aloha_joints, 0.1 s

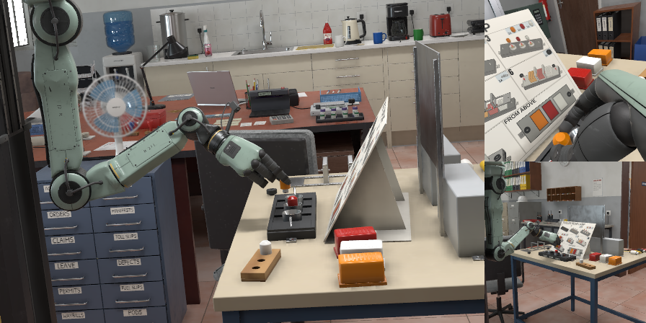R joints -12 -8 126 -34 -71 96, 583 5 115, 69 24 -68, 33 -94 1, 7, tips 19 38 148, 21 76 150, 8 54 76, -13 51 67. Torso joints 673. Base. Camera 656 -1916 557, -8 98 -20, 99 7 -9
[-0.214, -0.142, 2.205, -0.595, -1.247, 1.680, 0.06, 0.019, 0.038, 0.148, 0.021, 0.076, 0.150, 0.008, 0.054, 0.076, -0.013, 0.051, 0.067, 0.673, 0.000, 0.000, 0.000]

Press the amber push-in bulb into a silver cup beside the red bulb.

[-0.358, -0.092, 2.148, -0.682, -1.315, 1.786, 0.00, 0.021, 0.052, 0.144, 0.023, 0.062, 0.145, 0.008, 0.053, 0.076, -0.013, 0.051, 0.068, 0.673, 0.000, 0.000, 0.000]
